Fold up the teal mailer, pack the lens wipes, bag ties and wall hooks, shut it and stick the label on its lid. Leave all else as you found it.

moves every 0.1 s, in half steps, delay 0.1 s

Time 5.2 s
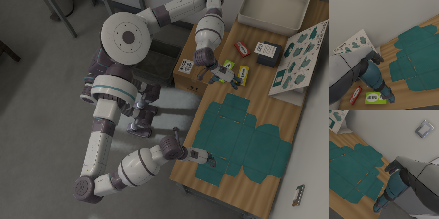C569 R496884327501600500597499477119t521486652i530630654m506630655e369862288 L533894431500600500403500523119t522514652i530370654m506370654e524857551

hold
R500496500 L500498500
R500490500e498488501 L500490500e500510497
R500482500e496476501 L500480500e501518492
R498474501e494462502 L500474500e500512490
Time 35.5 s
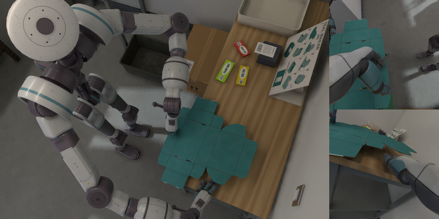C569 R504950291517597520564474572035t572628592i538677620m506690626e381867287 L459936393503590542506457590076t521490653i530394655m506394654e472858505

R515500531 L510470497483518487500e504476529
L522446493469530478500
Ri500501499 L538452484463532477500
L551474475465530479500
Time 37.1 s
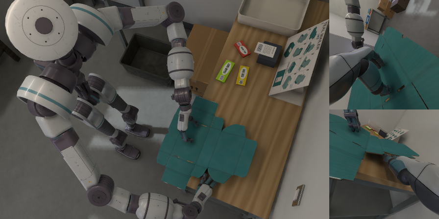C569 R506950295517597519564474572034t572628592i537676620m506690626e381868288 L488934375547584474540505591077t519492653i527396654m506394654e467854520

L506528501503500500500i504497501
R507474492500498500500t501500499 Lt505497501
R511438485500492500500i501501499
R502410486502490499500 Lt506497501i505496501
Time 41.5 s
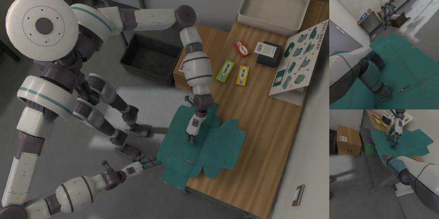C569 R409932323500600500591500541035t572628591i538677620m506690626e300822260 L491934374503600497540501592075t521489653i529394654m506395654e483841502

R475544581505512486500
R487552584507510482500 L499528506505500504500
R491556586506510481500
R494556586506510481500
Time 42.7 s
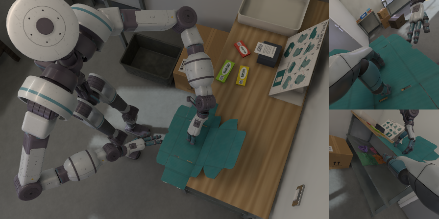C569 R418960360525597507593474527035t572628591i538677620m506690626e289871294 L491934374500600499540501592075t521489653i530394654m506394654e484841500

hold
hold
R500496500
R503476498500500503500
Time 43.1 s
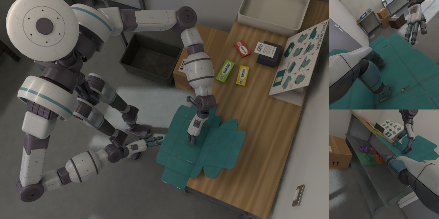C569 R418959360525597508593474527035t572628591i538677620m506690626e289871294 L491934374500600499540501592075t521489653i529394654m506395654e484841500

R506454495499498506500
R506442495499498508500
R506438495498500511500
R511438495497500512500
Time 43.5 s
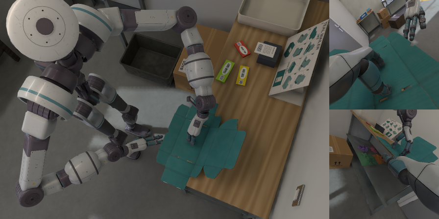C569 R418949359519598506594480528033t572628591i538677620m507686630e294865286 L491934374500600499540501592075t521489653i529394654m506395654e484841500

R518438491497500512500m499503496
R527440490497500512500m498503496
R534444485497500512500m498504495
R541452482495500514500m498506492
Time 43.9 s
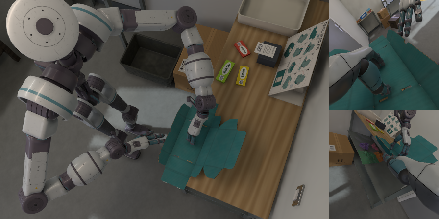C569 R422936356508600503595491529032t572628591i538677620m507685631e303862278 L491934374500600499540501592075t521489653i529394654m506395654e484841500

R547458480496500515500m498507491
R558468477496500515500e571504482
R563478474496500515500
R561492475496502518500m497507492
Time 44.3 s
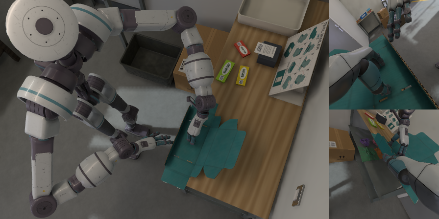C569 R432929352497600499595504530033t572628591i538677620m508686628e318862275 L491934374500600499540501592075t521489653i529394654m506395654e483841500

R553504478496502518500m496506493
R535506487m495505494
R511500495m495505495
R477478499506506498500m495503498
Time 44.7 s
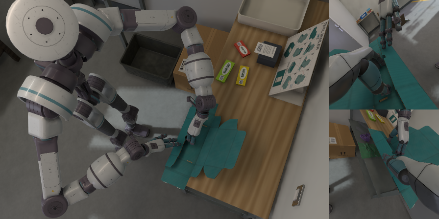C569 R438929349490599497595511530036t572628591i538677620m507692622e326865275 L491934374500600499540501592075t521489653i529394654m506395654e483841500

R453454500513508498500m495502499
R448446494516510498500m497501499
R459450481520512497500m499499501
R484464455526514498500m502497504
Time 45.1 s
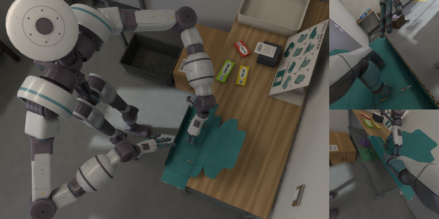C569 R428918348493599509597505524037t572628591i538677620m503694620e314852269 L491934374500600499540501592075t521489653i529394654m506394654e483841500

R507476428533518501500m503496505
R520482413538522502500m503497504
R525484412536522501500
R520490443522516499500
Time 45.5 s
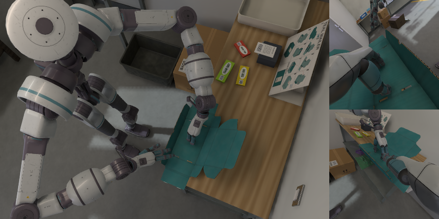C569 R430913333496594534599500511035t572628591i538677620m506690625e307834262 L491934374500600499540501592075t521489653i529394654m506395654e483841500

hold
hold
hold
R502502499
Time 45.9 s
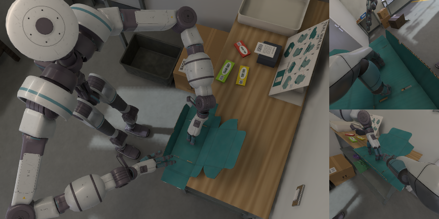C569 R431913330497593537600500508035t572628591i538677620m506690626e306833261 L491934374500600499540501592075t521489653i529394654m506395654e483841500

hold
R503502498
hold
R503502498
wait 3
Rt505498501m500499500
Rt529474512i497496504m500496503
Rt536434532i495489508m500487506
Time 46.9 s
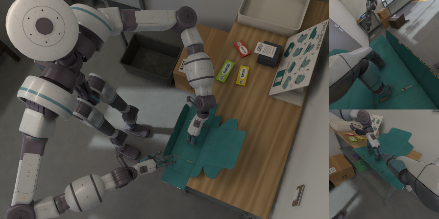C569 R431913330497593537600499508036t575627592i538677620m506689627e306832261 L491934374500600499540501592075t521489653i529394654m506395654e483841500

Rt511394547i493487509m500478506
Rt458373540i495491505m499478502
Rt416389513i497493503m499488498
R502500499501500502500t430429494
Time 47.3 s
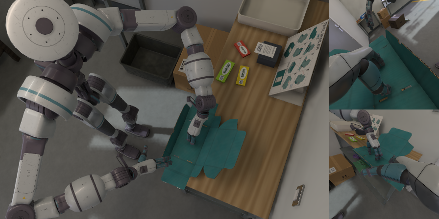C569 R431913330498593537600499508119t580508644i531664629m506665633e306832261 L491934374500600499540501592075t521489653i529394654m506395654e483841500

Rt461470489m500497499
R504502499t487486490
Rt496494493
Rt497496494
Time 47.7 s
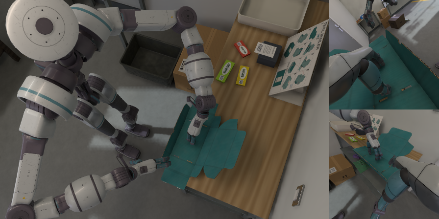C569 R431913330497593538600500508119t524458634i530660631m506661631e307833261 L491934374500600499540501592075t521489653i529394654m506395654e483841500

R514508495508502504500t498507506i500496504m500496504
R532522486523504511500t499512510i500492507m500493507
R546534481535506514500i500489510m500490510
R551538478538508514500t500510507i500489510m500489510
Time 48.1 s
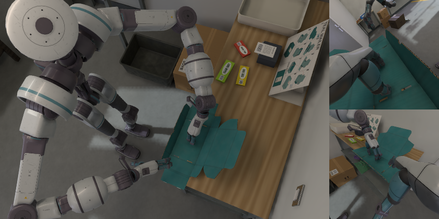C569 R435916329493588548600504506119t521464638i530655635m506656636e311838262 L491934374500600499540501592075t521489653i529394654m506394654e483841500

R549536479536508516500t500509505i500489509m500488509
R549536482536508516500t500507504i500488508m500488508
R545534484535508511500i500488508m500488508
R538530484532510506500t500502502i500488507m500489507
